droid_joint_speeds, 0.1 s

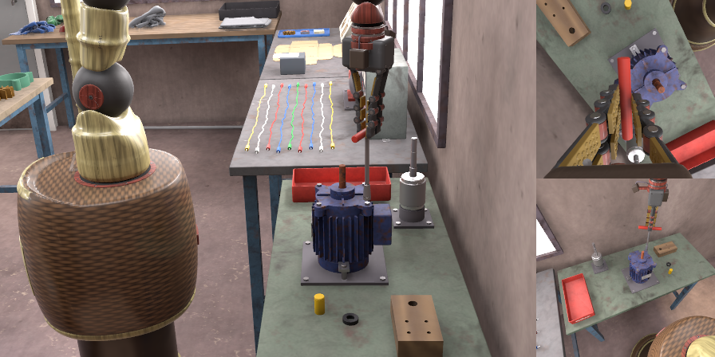R joints 22 10 22 90 1 58 113, 558 -207 351, 0 1 -100, -71 70 1, 13. Torso joints 254. Base. Camera 153 -1464 796, 14 91 -39, 98 -18 -5

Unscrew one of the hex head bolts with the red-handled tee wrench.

[-0.02, 0.03, 0.02, 0.00, -0.05, -0.05, 0.05, 1.00, 0.000, 0.000, 0.000, 0.00]
